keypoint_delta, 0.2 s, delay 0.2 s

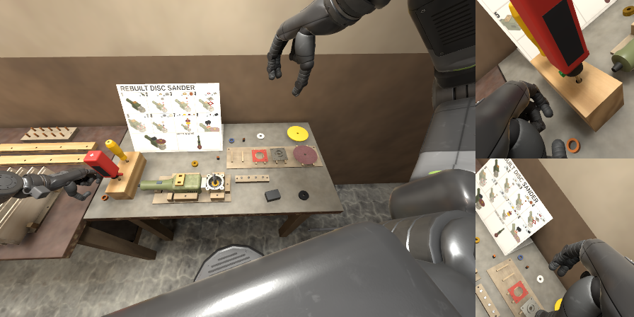R 101 185 337, 0 100 0, -46 0 89, 56, tips 15 11 125, 24 83 126, 6 82 125, -10 40 66, -21 39 60. L -528 572 276, 17 98 -4, -25 0 -97, 19, tips 17 -23 106, 17 -71 107, 6 -43 75, -10 -40 66, -22 -39 60. Base. Head -17 53. Camera 641, 0 81 59, 100 0 0

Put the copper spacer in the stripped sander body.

R500500500500500501500500501t500499500i500500500r500499499l500500500 L497532492500500495501500504t500500500m500500499r499500500l501500500 B500500500
